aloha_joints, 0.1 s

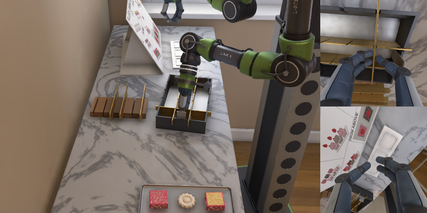R joints 64 -12 120 41 -103 103, 278 -457 1021, 0 0 -100, -91 -42 0, 12, tips 0 -15 145, 12 14 146, -12 14 146. L joints -45 -15 105 -35 -101 -67, 316 72 910, 5 -8 -100, 33 94 -6, 5, tips 0 13 145, 12 -10 147, -12 -9 147. Torso joints 806. Base. Camera 535 1150 1725, -10 -80 -59, -99 13 0
[-0.779, -0.262, 1.825, -0.617, -1.769, -1.164, 0.04, 0.000, 0.013, 0.145, 0.012, -0.010, 0.147, -0.012, -0.009, 0.147, 1.109, -0.207, 2.095, 0.724, -1.794, 1.802, 0.09, 0.000, -0.015, 0.145, 0.012, 0.014, 0.146, -0.012, 0.014, 0.146, 0.806, 0.000, 0.000, 0.000]

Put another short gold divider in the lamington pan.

[-0.776, -0.258, 1.876, -0.634, -1.781, -1.231, 0.08, 0.000, 0.014, 0.145, 0.012, -0.013, 0.147, -0.012, -0.014, 0.147, 1.109, -0.206, 2.095, 0.724, -1.794, 1.802, 0.09, 0.000, -0.015, 0.145, 0.012, 0.013, 0.146, -0.012, 0.013, 0.146, 0.806, 0.000, 0.000, 0.000]
